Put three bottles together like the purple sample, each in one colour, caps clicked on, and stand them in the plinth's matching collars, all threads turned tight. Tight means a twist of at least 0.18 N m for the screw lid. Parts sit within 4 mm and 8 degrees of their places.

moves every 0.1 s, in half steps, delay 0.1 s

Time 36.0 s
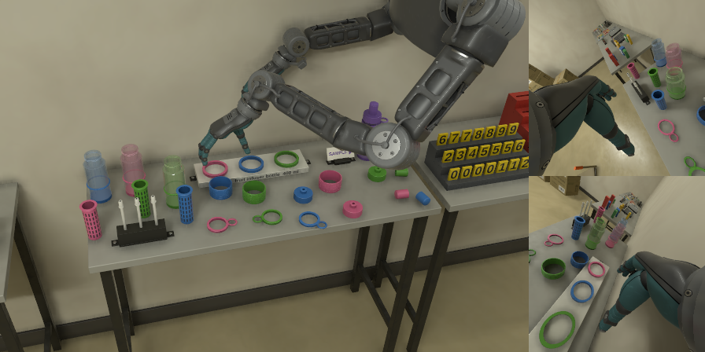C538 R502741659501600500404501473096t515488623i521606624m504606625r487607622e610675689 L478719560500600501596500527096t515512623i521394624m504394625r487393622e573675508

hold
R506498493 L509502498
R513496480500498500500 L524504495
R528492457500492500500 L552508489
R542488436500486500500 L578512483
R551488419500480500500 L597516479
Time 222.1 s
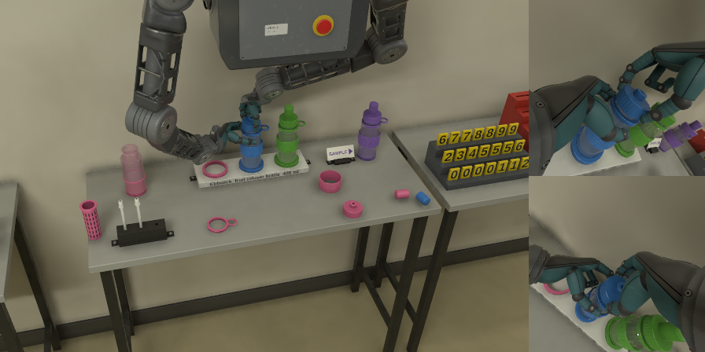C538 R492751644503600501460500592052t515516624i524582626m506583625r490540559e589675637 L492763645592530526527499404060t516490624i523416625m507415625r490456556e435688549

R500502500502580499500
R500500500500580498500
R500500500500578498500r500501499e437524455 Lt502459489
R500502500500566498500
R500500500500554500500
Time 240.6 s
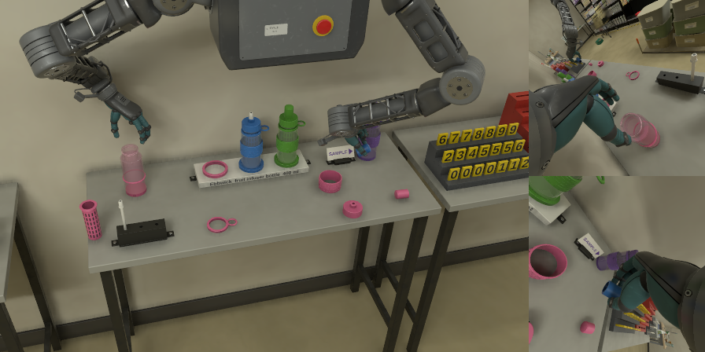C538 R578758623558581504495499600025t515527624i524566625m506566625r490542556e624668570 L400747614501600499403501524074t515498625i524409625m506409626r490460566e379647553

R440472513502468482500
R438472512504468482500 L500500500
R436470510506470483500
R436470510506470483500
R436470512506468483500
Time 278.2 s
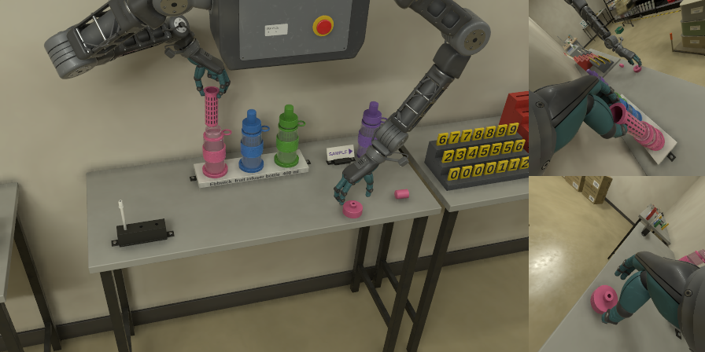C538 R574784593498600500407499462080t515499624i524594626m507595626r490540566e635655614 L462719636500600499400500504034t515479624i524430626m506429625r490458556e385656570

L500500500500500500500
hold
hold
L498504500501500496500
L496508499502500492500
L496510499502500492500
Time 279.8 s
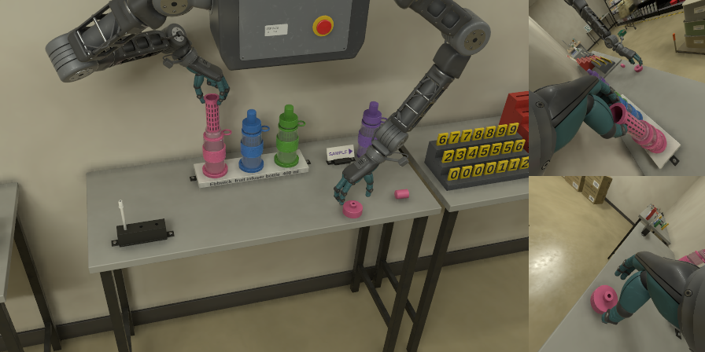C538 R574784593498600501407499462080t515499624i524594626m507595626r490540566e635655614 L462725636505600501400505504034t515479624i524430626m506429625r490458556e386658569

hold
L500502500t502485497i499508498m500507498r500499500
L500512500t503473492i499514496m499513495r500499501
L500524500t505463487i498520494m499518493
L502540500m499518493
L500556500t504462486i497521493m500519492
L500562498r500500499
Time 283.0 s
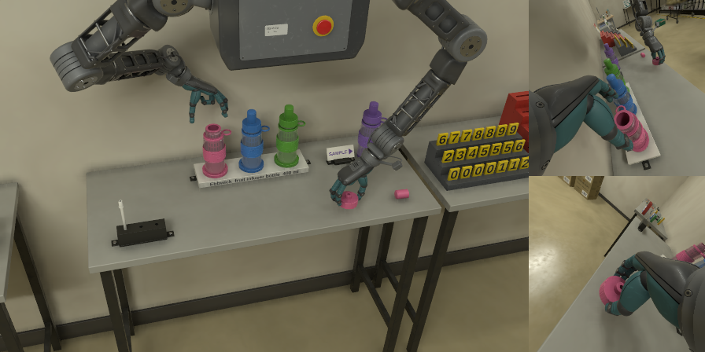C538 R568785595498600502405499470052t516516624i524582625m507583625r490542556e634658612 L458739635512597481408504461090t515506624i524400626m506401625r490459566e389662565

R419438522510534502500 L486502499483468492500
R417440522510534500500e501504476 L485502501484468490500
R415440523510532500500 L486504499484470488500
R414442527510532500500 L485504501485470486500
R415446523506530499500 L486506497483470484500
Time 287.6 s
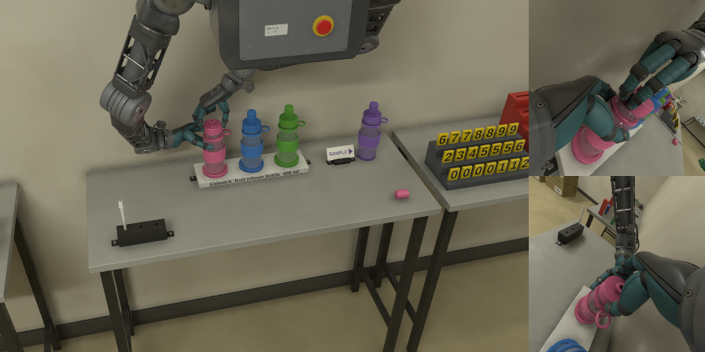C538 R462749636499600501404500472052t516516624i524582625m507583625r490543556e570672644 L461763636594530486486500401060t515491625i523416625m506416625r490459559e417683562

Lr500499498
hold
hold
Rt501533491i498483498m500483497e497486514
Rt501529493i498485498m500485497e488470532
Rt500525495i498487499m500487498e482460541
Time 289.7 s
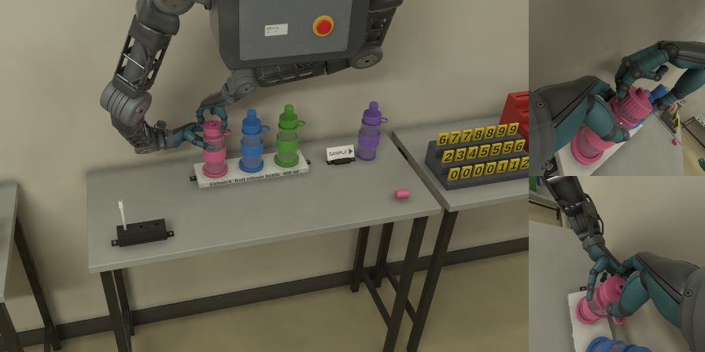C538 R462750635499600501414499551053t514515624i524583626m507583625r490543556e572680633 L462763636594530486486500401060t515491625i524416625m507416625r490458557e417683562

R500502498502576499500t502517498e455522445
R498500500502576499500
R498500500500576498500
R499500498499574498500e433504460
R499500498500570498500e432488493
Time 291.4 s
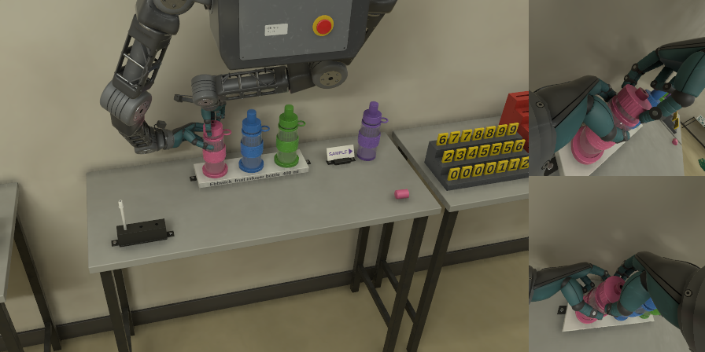C538 R461749636501600502516497599056t516514625i524584626m506585626r490543556e546683615 L461763636594530486486500401060t515491625i524416625m507416625r490458557e417683562

R500500500500488500500t500490500i500508500m500508500r500498505
R502500500500474500500t499492500m500505500r500499505e525500526
R501502502500448500500i500500499m500501500r500500506
R501502504500422500500m500498500r500499505
R503500503500406500500i500498500r500499505e573480574
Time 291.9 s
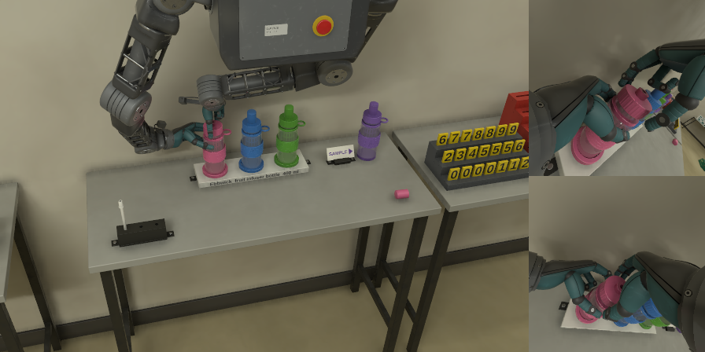C538 R461750635501600503494497600073t515504625i524592626m507592626r490542561e551683620 L461763636594530486486500401060t515491625i524416625m507416625r490458557e417683562

R504500501498400500500r500499503
R502500500498398500500e558456585
R502500500498398501500
R501500502498398501500e520428591
R502498500498400501500
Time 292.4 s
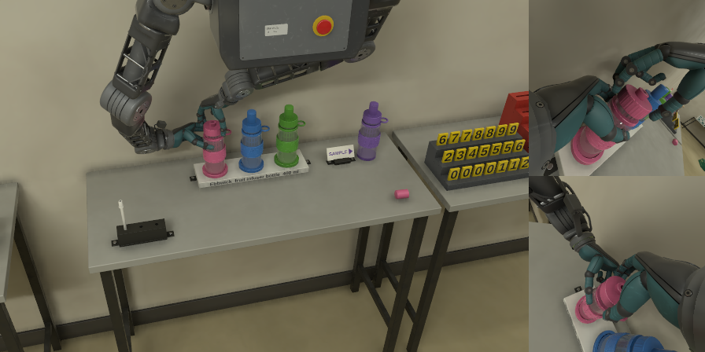C538 R462750636501600503417499556072t515503625i524590626m507590626r490540566e567674641 L461763636594530487486500401060t515491625i524416625m507416625r490458557e417683562

R501498502498406501500e459396589
R500498502498416501500t500504500i500496500m500495500
R500498508500442500500
R500498508500466500500i500496500m500495500e445436524
R501500502498484500500t500504500i500496500m500495500
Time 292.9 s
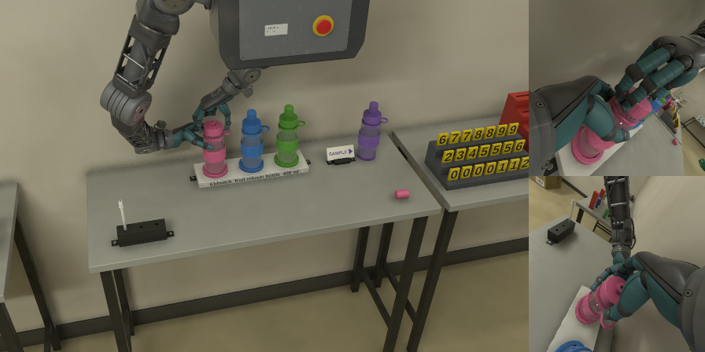C538 R463751636499600502402500480066t515506625i524587626m506587626r490540566e556648662 L461763636594530487486500401060t515491625i523416625m507416625r490458557e417683562

Ri500496500m500500499
Rt500504500i500496500
Rt500504500i500501500m500501500
Rt500504500
Rt500504500
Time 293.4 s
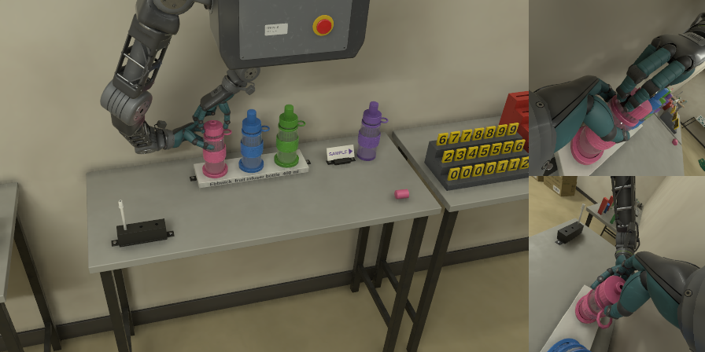C538 R463751637499600501404500473059t515511625i524584626m506586625r490540566e552644663 L462763636594530486486500401060t515491625i524416625m507416625r490458557e417683563

R499500498500506500500t500504500
R499500496500518500500t500504500
R499500496500536500500t500502500i499499500m500498500
R500502498500552500500t501508499i499496500m500495499r500500498
R500502498500566500500t502514498i499493500m500492499r500500497
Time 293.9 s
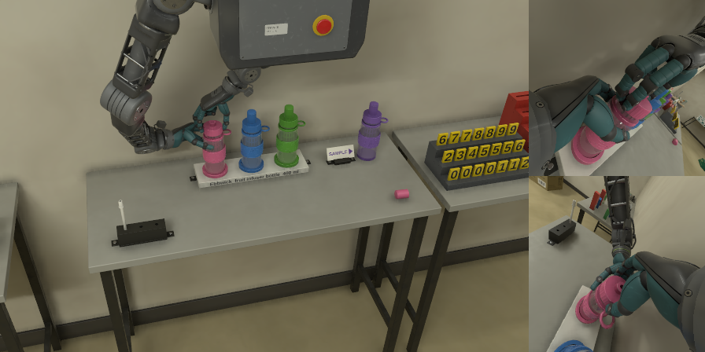C538 R463750636500600501401500487057t514514625i524586626m506586626r490540566e560653659 L461763636594530486486500401060t515491625i524416625m507416625r490458557e417683563

R500500500502574500500t502515498i500493500e542588424
R498500500502576500500t502515498i500492500m500491499r500500497
R498500500502576500500t502515498m500490499r500500497
R499502498502576500500e486552427
R498502500502576500500i499492499r500500497
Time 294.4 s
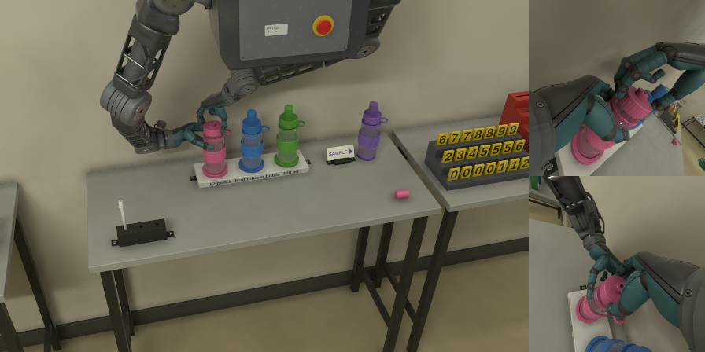C538 R462750635500600502414499551054t514516624i524584626m507585625r490540561e570675640 L462763636594530486486500401060t515491625i524416625m507416625r490458557e417683563

R498500500502576500500
R499500498500576500500e453528436
R498502500500576500500m499492499r500501498
R498502500502574500500e438512447
R499500498502568499500e437502461
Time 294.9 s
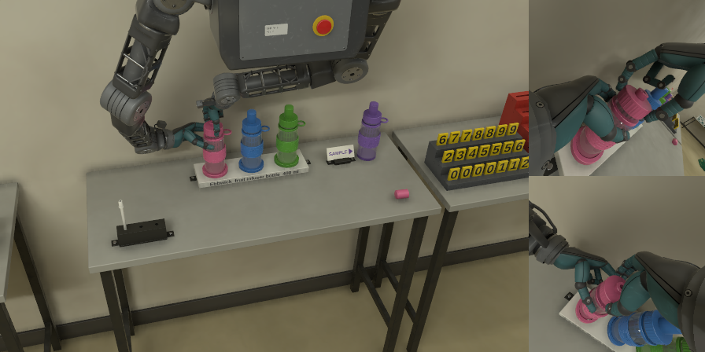C538 R462750636500600502468498595054t515515625i524584625m506584625r490541558e559684622 L462763636594530486486500401060t515491625i523416625m507416625r490458557e417683563

R500500500500560498500r500501499e440494476
R498500500500542500500
R500500500500524500500 Li499522497m498521496r500499499
R500500500500512500500
hold
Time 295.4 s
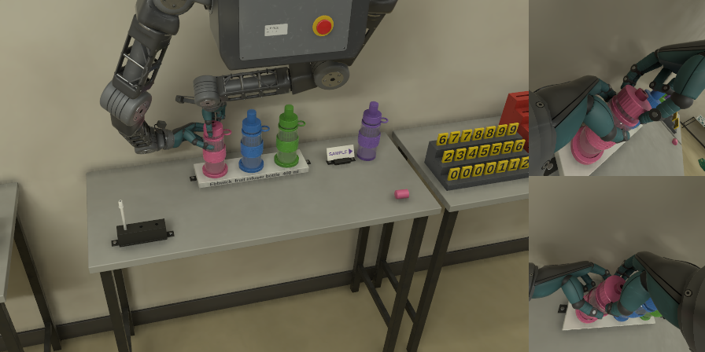C538 R461750635501600502515498599054t515515625i524584625m506584625r490542556e547684615 L462763636594530486486500401060t515491625i524416625m506416625r490457556e417683562

hold
hold
Rt501512498i499494500m500494499r500501500e498496510
Rt500504500i500498500m500498500r500501500
Rt500499500i500501500m500501500r500499500
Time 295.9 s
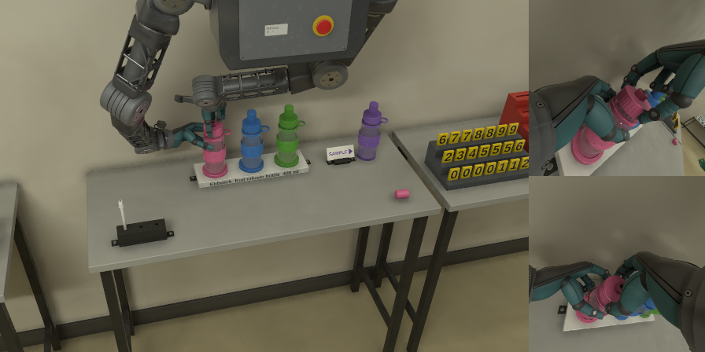C538 R461750635501600502517497599054t515515624i524584625m506585625r490543556e546683615 L461763636594530486486500401060t515491625i524416625m505416625r490457556e417683562

R500500500500498500500t500497500i500503500m500503500r500499500
R500500500500488500500t500495500i500505500m500505500
R500500500500476500500t500489500i500507500m500507500r500499504e521500523
R502500500500450500500t500491500i500503500m500502500r500498506
R501500502500424500500t500495500r500499507
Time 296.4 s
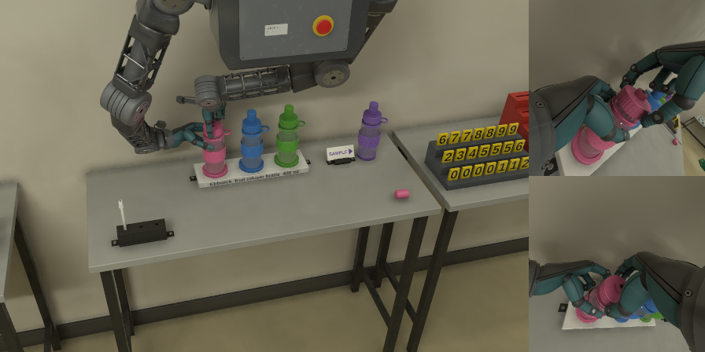C538 R461750635501600502508498600066t515509625i524590625m506590626r490542557e548683618 L461763636594530487486500401060t515491625i524416625m505416625r490457556e417683562

R503500503500408500500r500499506e569480573
R501500502500400500500i500499500r500500504
R501500502500398500500e556456585
R502500500498398500500
R501498502498398500500e521430589
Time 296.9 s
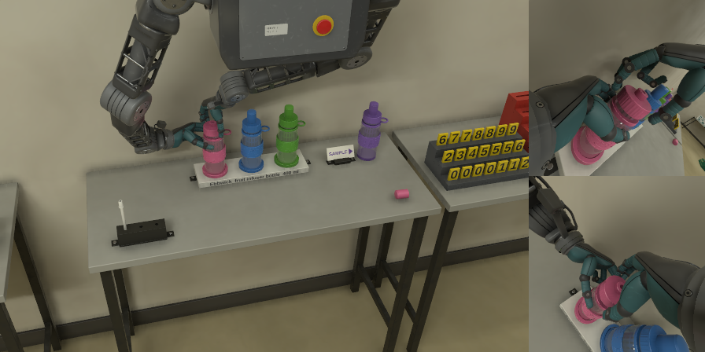C538 R462751636500600503431498572071t515504625i524590625m506590626r490540566e565677637 L461763636594530487486500401060t515491625i524416625m505416625r490457556e417683562

R500498500498398501500
R500498500498404501500e461396590
R500498500498416501500t500503500i500495500m500495500
R501498506498440500500
R500498508498464500500t500503500i500495500m500495500e440430527
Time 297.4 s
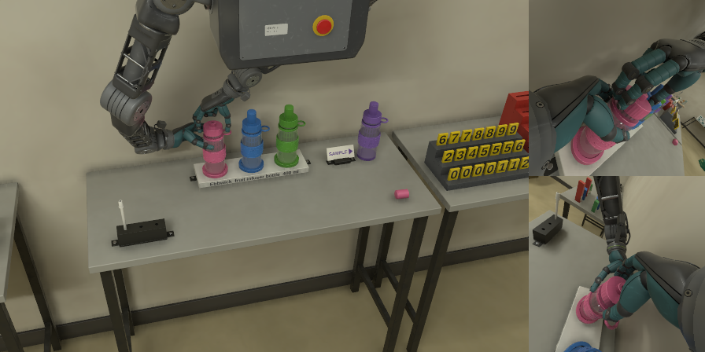C538 R463751636499600502401499485067t515505625i524587625m506587626r490540566e555648662 L461763636594530487486500401060t515491625i524416625m505416625r490457556e417683562

R499498504498482500500t500503500i500495500m500495500e467466511
Rt500503500i500495500m500495500
Rt500504500i500495500m500501500
Ri500501500
Rt500504500
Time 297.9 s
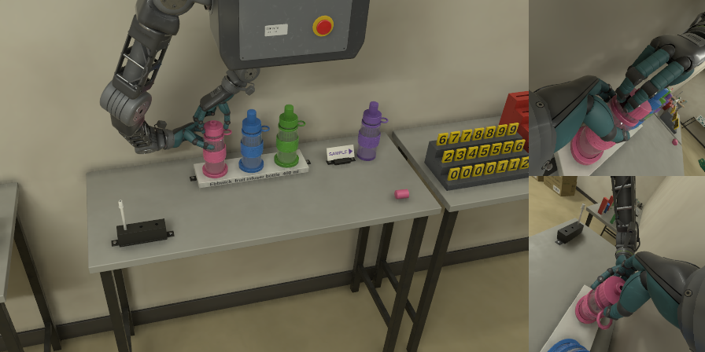C538 R463751636499600501404500473058t515510625i524583625m506585626r490540566e551644663 L462763636594530486486500401060t515491625i524416625m505416625r490457556e417683562

Rt500504500
R500500498500506500500t500504500
R499500498500516500500t500504500
R499500496500534500500i499497500m500497499
R499500498500552500500t502510499i499494500m500494499r500500498
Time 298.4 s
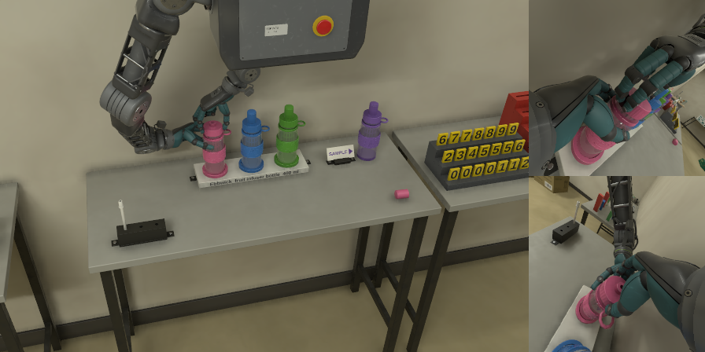C538 R463751636500600501402500482057t514513625i524584625m506585626r490540566e555648662 L461763636594530486486500401060t515491625i524416625m505416625r490457556e417683562

R500502498502564500500t502516498i499492500m500492499r500500497e565596433
R500502500502572500500r500500497
R500500500502576500500t502516498i500491500m500492499r500500497
R500502500502576500500i499491499r500500497e505564425
R498502500502576500500i499491499m500491499r500500497
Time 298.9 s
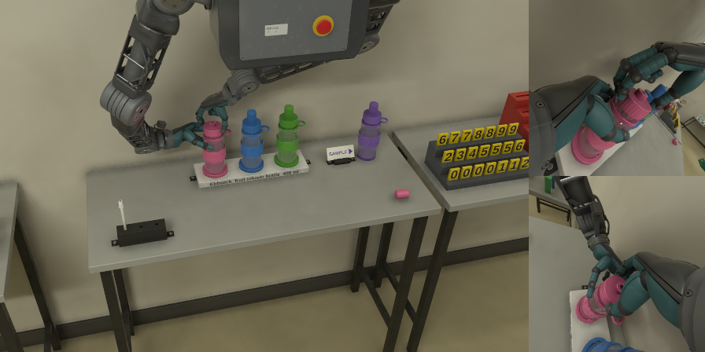C538 R462751635500600502410499543054t515515625i524583626m506584625r490540562e569672644 L462763636594530486486500401060t515491625i524416625m505416626r490457556e417683562

R498502500502576500500
R499502498502576500500m500492499r500501497e464534434
R500502498502576500500
R498502500500574500500 Lt502459490i498522497m501521496
R499502498500574500500t500516498r500501498e441512445
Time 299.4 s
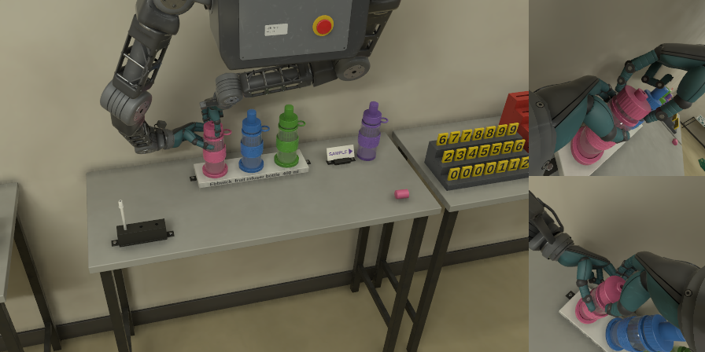C538 R461750635500600502467498594054t515514625i524583625m506583625r490541557e559684622 L462763636594530486486500401060t515491625i524416625m506416626r490457556e417683563

R498500500500570498500e437502461
R500500500500562498500e440494474
R498500500500544500500
R500500500502526500500
hold
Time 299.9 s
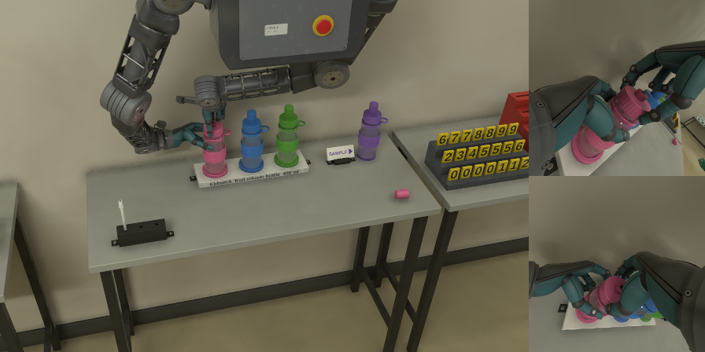C538 R461750635501600502514498599054t515514625i524583625m506583625r490542556e548684616 L462763636594530486486500401060t515491625i524416625m507416626r490457556e417683562

R500500498500504498500
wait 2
Rt500513498i499493500m500494499r500501500
Rt500505500i500497500m500498500
Rt500499500i500501500m500501500r500499500
R500502500500498500500t500497500i500503500m500503500r500499500
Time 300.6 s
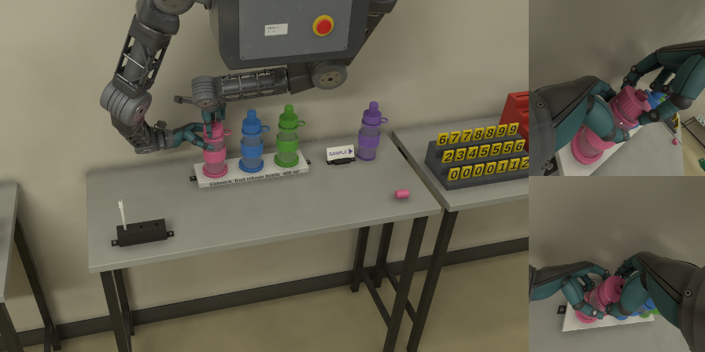C538 R461750635501600503517497599055t515514625i524583626m506584626r490543556e546683614 L462763636594530486486500401060t515492625i524416625m507416626r490457556e417683562

R500502500500488500500t500495500i500505500m500505500
R501500502500474500500t500490500i499508500m500507500r500499504e525500524
R501498502500450500500t500492500i499505500m500504500r500499505
R500500502500426500500i500501500m500501500r500499505
R502500500498408500500m500499500r500499506e571484574
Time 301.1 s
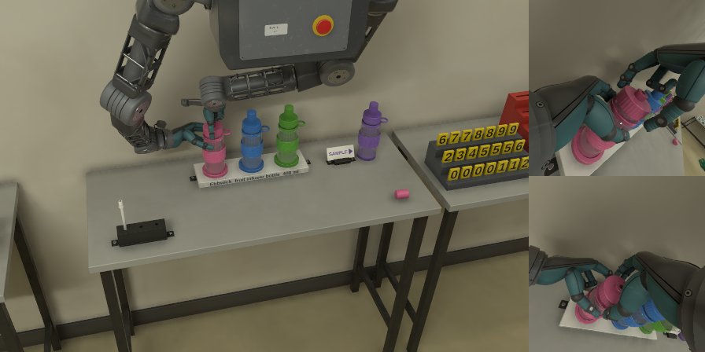C538 R461750635501600503488497599072t515504625i523591626m506591626r490541560e551683619 L461763636594530486486500401060t515491625i524416625m507416626r490457556e417683562

R501500502498400500500
R501498502498398501500r500500504e560458588
R502500499498398501500
R501498502498398501500e522430591
R500498500498398501500
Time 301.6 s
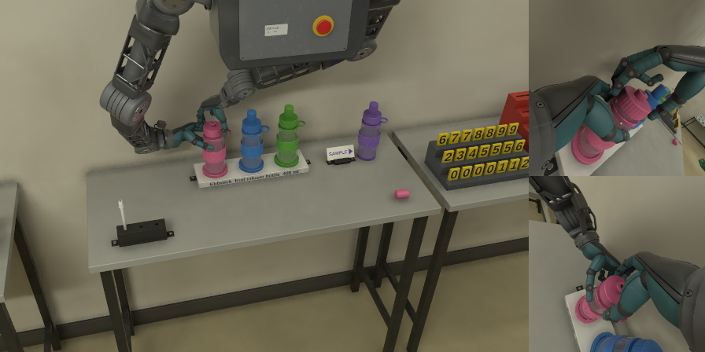C538 R462751635500600503413499549072t515503625i524590626m506590626r490540566e567675640 L461763636594530486486500401060t515491625i524416625m507416626r490457556e417683562

R500498502498406501500e460396591 Lt503458489m499520495
R500498500498416500500t500503500i500496500m500495500
R501498506498438500500e425398557
R500498508498464500500t500504500i500496500m500495500
R499500504500484500500t500503500i500496500m500495500
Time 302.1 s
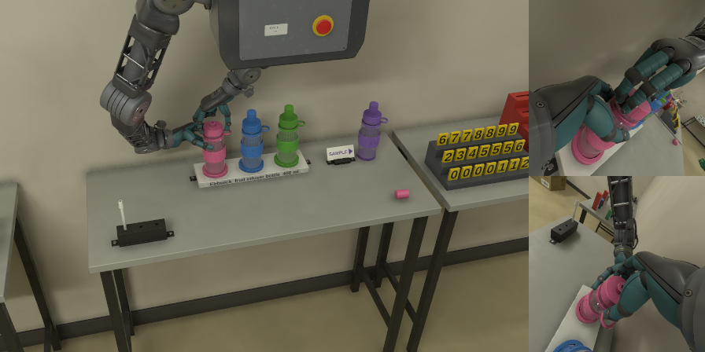C538 R463752636499600502403500477066t515506625i524587626m506586626r490540566e556649661 L461763636594530486486500401060t515491624i524416625m507416626r490457556e417683562

R497498503500494500500t500503500i500496500m500495500
Rt500503500i500495500m500500499
Rt500503500i500495500
Rt500504500i499500500m500501500
Rt500504500
R500500498500506500500t500504500
